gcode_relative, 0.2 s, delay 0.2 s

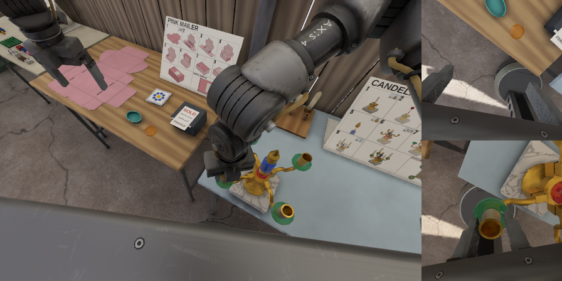R 300 -11 178, 0 0 -100, 31 -95 0, 36. L 474 422 314, 0 0 -100, 0 -100 0, 110. Base. Camera 119 9 634, 54 7 -84, 12 -99 0

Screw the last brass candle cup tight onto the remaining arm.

T1 G91 G1 X0.0 Y0.0 Z0.0 A-0.1 B0.1 C25.5 S36.3
